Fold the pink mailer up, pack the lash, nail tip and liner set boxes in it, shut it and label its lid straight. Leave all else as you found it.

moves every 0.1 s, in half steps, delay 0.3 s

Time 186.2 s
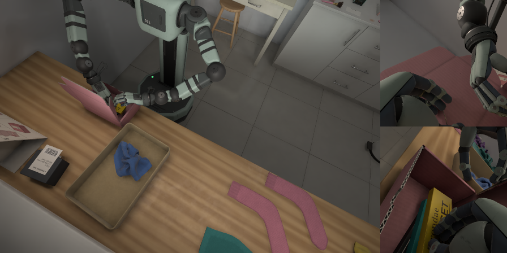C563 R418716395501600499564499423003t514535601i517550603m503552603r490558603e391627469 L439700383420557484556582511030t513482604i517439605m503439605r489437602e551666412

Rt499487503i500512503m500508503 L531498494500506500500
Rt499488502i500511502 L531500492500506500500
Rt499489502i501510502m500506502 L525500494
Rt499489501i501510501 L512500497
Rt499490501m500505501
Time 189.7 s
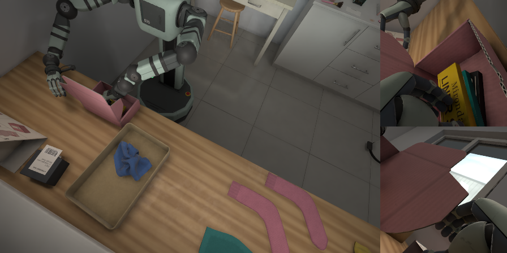C563 R371700390534557425524418448031t513517605i518560605m504560605r490561603e365663493 L426716392500600500600500495024t512479605i518443605m503442605r489442602e512640408

L504512500t501500500
hold
hold
R502498500
R504498498 Lt501499500
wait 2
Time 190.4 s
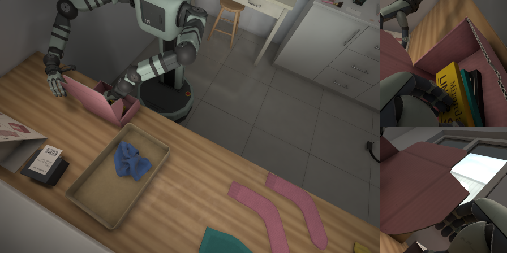C563 R371700390534557425523418448031t513517605i518560605m504560605r490561603e365664492 L426716392500600499600500495024t512480604i518443605m503442605r489442602e512640408

R504498502
R511498517500494500500
R517498534500488500500
R521498542500484500500
R525498540500482500500e488498523 Lt501498500
R531498535500482500500e493502515
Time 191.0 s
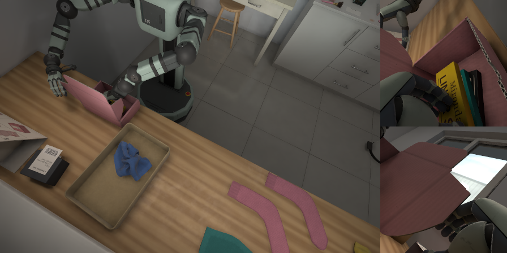C563 R373700392536557426525418448031t513517605i518560605m504560605r490561603e364662494 L426716392500600499600500495024t513480604i518443605m503442605r489442602e512640408

R538498527500482500500i500501500 Li500499500
R543496520500484500500
R547496516498490500500
R551498514
R553498510500502502500
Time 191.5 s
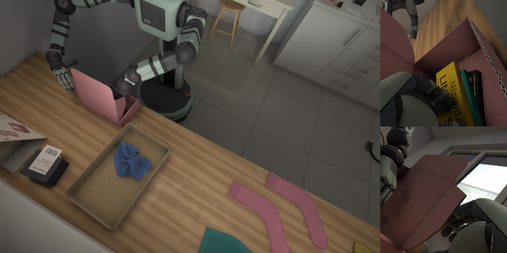C563 R380700401547557433532418453030t513517605i517559605m504560605r490561603e362661498 L426716392500600499600500495024t513479604i518443605m503442605r489442602e512640408

R552500504500508502500i501504500 Lt500498500
R550500496500512500500
R549502490502512500500
R549500486502514500500
R544502479500516500500i500503501 Li500501500
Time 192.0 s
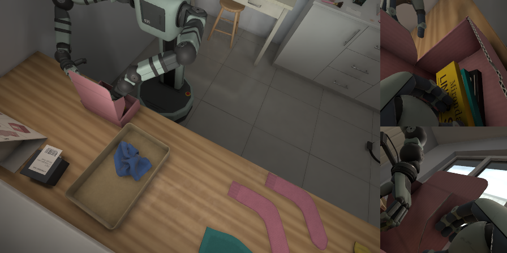C563 R393700403546557432532418453030t513517605i517560605m504560605r490561603e361655498 L426716392500600499600500495024t513479604i518442605m503442605r489442602e512640408

R536502473500516500500
R527500466500516500500i500499500m500501500 Lt500499500
R521500462500516500500
R509500461500514500500i500497500
R499500460500512502500r500502500
